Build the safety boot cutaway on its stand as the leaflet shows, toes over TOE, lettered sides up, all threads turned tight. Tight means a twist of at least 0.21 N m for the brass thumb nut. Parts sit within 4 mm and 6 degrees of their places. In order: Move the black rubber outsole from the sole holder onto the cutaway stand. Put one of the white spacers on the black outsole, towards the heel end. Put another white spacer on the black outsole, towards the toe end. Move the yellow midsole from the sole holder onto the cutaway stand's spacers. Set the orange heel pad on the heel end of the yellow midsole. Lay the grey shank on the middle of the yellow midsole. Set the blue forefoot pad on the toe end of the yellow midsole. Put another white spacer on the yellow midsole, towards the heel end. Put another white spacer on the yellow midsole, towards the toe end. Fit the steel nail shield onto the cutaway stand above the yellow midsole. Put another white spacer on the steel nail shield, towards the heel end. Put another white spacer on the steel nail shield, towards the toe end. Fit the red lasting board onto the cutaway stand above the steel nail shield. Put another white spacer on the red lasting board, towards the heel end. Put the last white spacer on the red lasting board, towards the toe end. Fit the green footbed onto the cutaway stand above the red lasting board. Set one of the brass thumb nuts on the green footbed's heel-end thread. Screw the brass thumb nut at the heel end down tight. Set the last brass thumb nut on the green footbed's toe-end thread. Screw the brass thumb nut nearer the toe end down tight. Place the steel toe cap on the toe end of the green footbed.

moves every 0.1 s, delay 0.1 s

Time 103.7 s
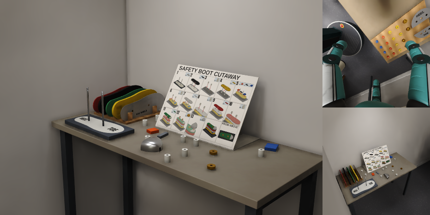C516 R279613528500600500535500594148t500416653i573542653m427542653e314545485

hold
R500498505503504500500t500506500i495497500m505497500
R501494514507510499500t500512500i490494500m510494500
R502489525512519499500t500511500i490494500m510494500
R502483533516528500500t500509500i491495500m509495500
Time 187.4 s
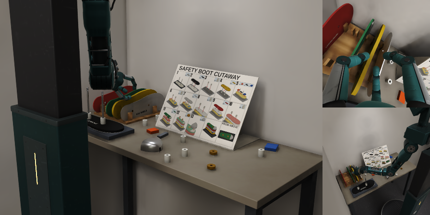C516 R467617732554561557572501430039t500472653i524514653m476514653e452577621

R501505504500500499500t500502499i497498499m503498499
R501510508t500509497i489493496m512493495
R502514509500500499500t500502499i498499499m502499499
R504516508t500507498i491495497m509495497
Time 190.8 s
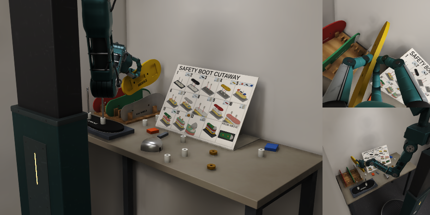C516 R479589719555545570582487444005t500482653i506503650m493504649e456581606

R532476460500493481500i479480478m520481480
R533478459499493481500i479480479m520481480
R533482459499494480500i479480479m519481481
R533485458498495479500i480480479m519480481
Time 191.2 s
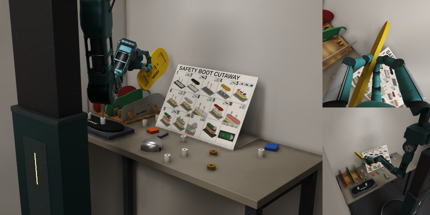C516 R491580705557532576582468452005t500483653i506503650m493504649e456583593

R533489457496496479500i480480479m519480481
R534493456495497479500i480479480m518480482
R534497455495497479500t500536475i481479480m518480482
R533502455494498481500i481479480m518480482
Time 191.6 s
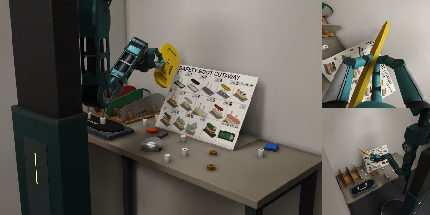C516 R506574685558518580571441461005t500483653i506503650m493504649e452583584

R533506455493500482500i481479481m517480482
R532511455493501484500i482479481m517480483
R531514456493502486500i482479481m516480483
R530517456493503488500i483479481m516479483
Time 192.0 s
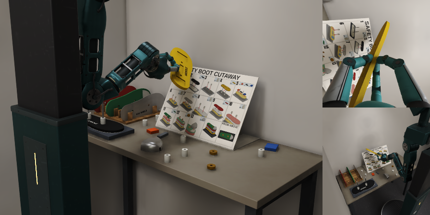C516 R517575669559510580556424468005t500483653i506503650m493504649e444583581

R529519455494504490500t500536474i483478481m516479483
R527521454494505491500i483478482m515479483
R525521454495506492500i484478482m515479484
R522523454495506493500i484478482m514479484
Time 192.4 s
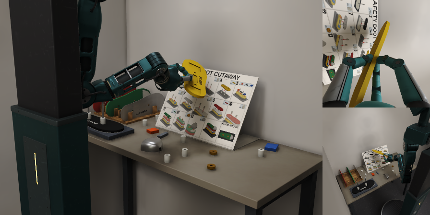C516 R530583648564507577541412474005t500483653i506503650m493504649e440582584

R520523454495507494500i485478483m514479484
R518524454495508495500i485478483m514479485
R517524453496509495500t500537474i485478483m513479485
R515525452497509496500i486478483m513478485
